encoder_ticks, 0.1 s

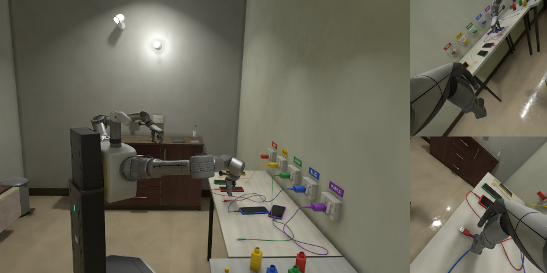R joints 75 96 -78 113 118 -47 -30, 566 -405 45, -1 -2 -100, 58 82 -3, 9, tips 17 32 122, 18 69 123, 7 47 80, -11 43 71. L joints 79 100 -59 112 131 -62 -29, 540 371 203, 4 -8 -100, -50 86 -9, 12, tips 16 -31 122, 18 -71 123, 7 -47 80, -11 -44 71. Torso joints 515. Base. Camera -544 -1480 690, 63 75 -19, 77 -64 4
2903,3138,1159,3334,3391,1514,1701,9,17,32,122,18,69,123,7,47,80,-11,43,71,2941,3190,1379,3327,3539,1342,1714,12,16,-31,122,18,-71,123,7,-47,80,-11,-44,71,515,0,0,2048

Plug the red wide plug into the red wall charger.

2896,3135,1156,3336,3386,1524,1701,9,17,32,122,18,69,123,7,47,80,-11,43,71,2942,3189,1379,3327,3539,1342,1714,12,16,-32,122,17,-71,123,7,-47,80,-11,-43,71,515,0,0,2048
